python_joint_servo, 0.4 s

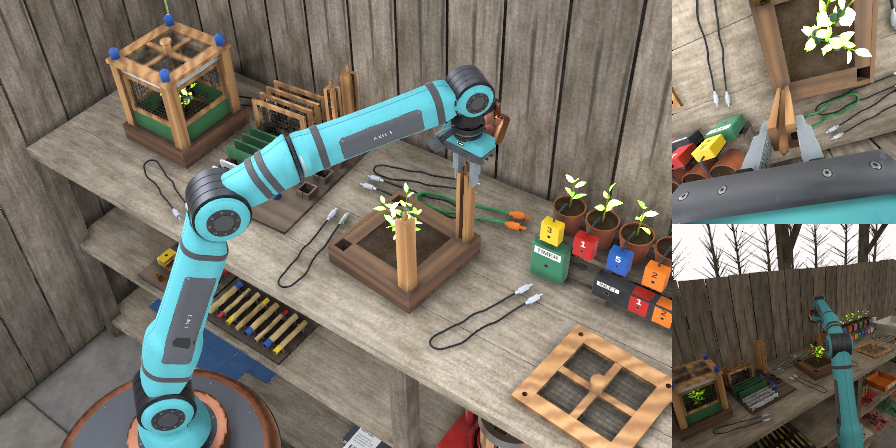R joints 33 18 63 0 99 -29, 705 -423 1090, 0 0 -100, 8 100 0, 30. Base. Camera -479 -1197 2298, 51 52 -69, 65 -76 -9
arm.servo_j([0.582, 0.323, 1.095, 0.004, 1.720, -0.505])
arm.gripper.move(0.030)
base.move(0.000, 0.000, 0.000)

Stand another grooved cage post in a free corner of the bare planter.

arm.servo_j([0.582, 0.324, 1.094, 0.004, 1.722, -0.504])
arm.gripper.move(0.046)
